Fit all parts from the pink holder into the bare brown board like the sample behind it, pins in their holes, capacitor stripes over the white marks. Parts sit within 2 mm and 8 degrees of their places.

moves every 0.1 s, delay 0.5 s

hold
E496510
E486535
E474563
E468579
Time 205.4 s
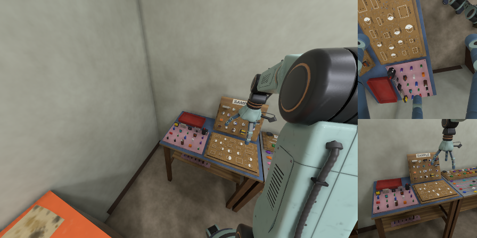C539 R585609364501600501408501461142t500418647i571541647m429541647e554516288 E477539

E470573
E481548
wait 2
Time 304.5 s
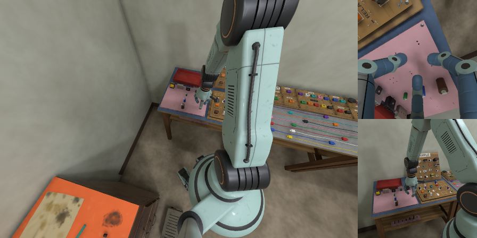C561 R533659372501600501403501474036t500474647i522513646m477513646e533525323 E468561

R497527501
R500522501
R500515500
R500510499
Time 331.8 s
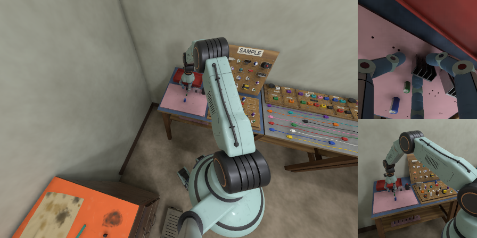C561 R519675421501600501596500473031t500471647i518510647m482511647e529563349 E468561

Ri491497496m510497496
Ri490497496
Ri490498496m510498496
R500495500
R500488500
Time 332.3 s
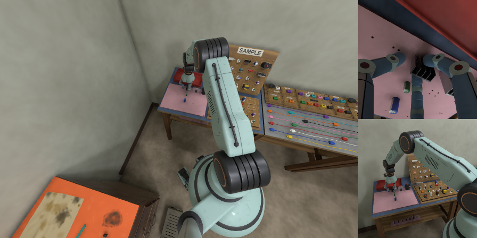C561 R519675421501600501596500473028t500471647i517509647m483509647e529563349 E468561

R502475499
R505464498
R515456496
R527457494
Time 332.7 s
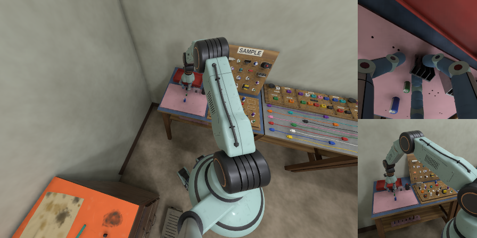C561 R519675421501600501596500473027t500471647i516508647m484508647e529562349 E468561

R541473490
R552489487499500500500
R556500486
R557503486
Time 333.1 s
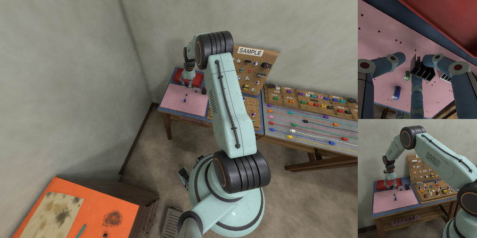C561 R521662420500600501596500473027t500471647i516508647m484508647e531552345 E468561

R555503486
R555503485
R557503486
R556503486
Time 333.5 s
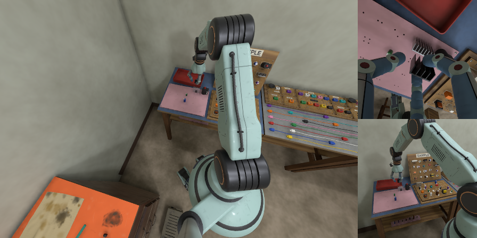C561 R540652415500600501596500473027t500471647i516508647m484508647e541543341 E468561

R556504485
R557504485
R555505486
R552507487
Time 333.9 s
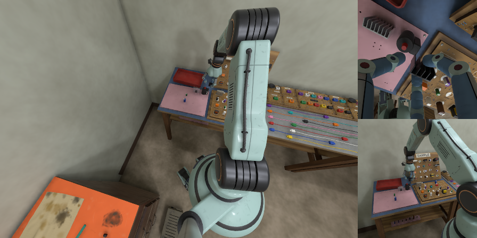C561 R565654408500600501596500473027t500471647i516508647m484508647e553541339 E468561

R542514490
R530521492
R518522496
R508519498
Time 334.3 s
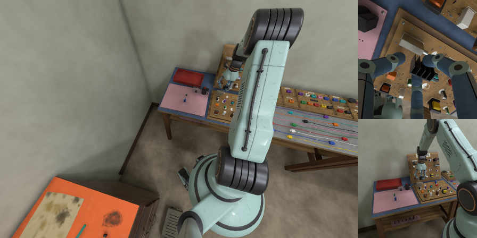C561 R590655402500600501596500473027t500471647i516508647m484508647e565541337 E468561

R502513499
R500507500500500500500
hold
hold
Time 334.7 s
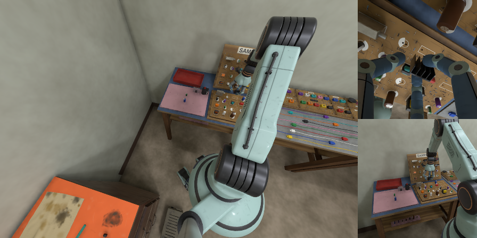C561 R607663397500600500596500473027t500471647i516508647m484508647e573547338 E468561

hold
R500504500
R500509500500501500500
R500509500
